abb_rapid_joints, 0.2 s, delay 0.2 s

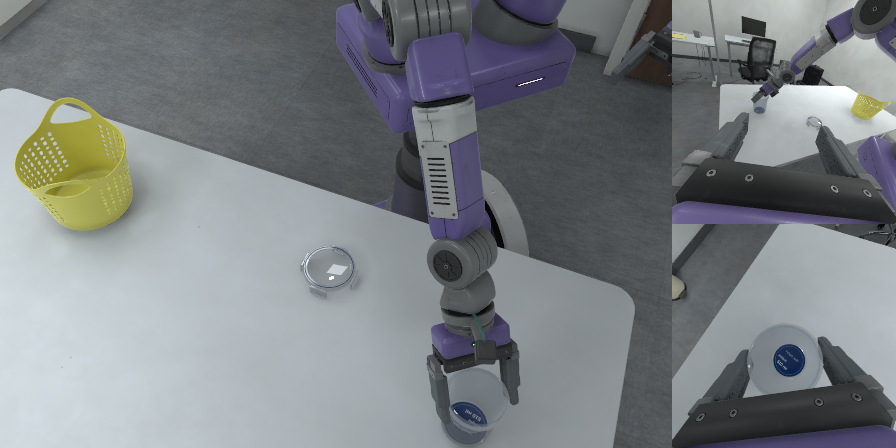R joints 4 56 -16 85 136 -2 35, 645 -290 102, 57 -6 -82, -11 -99 0, 91. L joints 14 17 -7 133 74 62 29, 391 93 333, 32 -91 -27, -94 -34 3, 94. Torso joints 244. Camera 879 -594 954, -56 22 -80, 37 93 0
T_ROB_R: MoveAbsJ [4.2,56.0,-16.0,84.7,135.5,-1.7,35.5], vmax, fine, tool0;
T_ROB_R: g_MoveTo 90.5;
T_ROB_L: MoveAbsJ [14.0,16.8,-7.0,132.6,73.7,61.9,29.1], vmax, fine, tool0;
T_ROB_L: g_MoveTo 94.0;
Set_torso [243.7];

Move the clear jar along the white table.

T_ROB_R: MoveAbsJ [1.2,48.4,-22.6,97.5,136.9,5.0,33.5], vmax, fine, tool0;
T_ROB_R: g_MoveTo 80.7;
T_ROB_L: MoveAbsJ [10.3,27.3,-2.2,133.9,87.1,55.9,16.2], vmax, fine, tool0;
